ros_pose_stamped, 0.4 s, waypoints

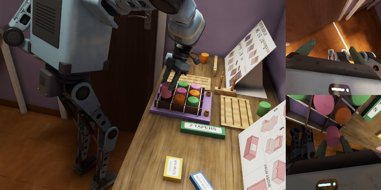R 107 -480 924, -36 10 -93, -28 -96 0, 45. L 138 196 638, 52 -16 -84, -18 -98 7, 110. Base. Camera -601 -1012 1447, 60 57 -55, 70 -71 3
right_pose: {position: {x: 0.1069, y: -0.4804, z: 0.9236}, orientation: {x: -0.972, y: 0.142, z: 0.187, w: 0.025}}
right_gripper: {position: 0.0448}
left_pose: {position: {x: 0.1377, y: 0.1957, z: 0.6377}, orientation: {x: 0.956, y: -0.078, z: 0.278, w: 0.061}}
left_gripper: {position: 0.1100}
base: {forward: 0.0000, left: 0.0000, turn_left: 0.000}

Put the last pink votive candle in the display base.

right_pose: {position: {x: 0.1067, y: -0.4813, z: 0.8919}, orientation: {x: -0.972, y: 0.142, z: 0.186, w: 0.025}}
right_gripper: {position: 0.0352}
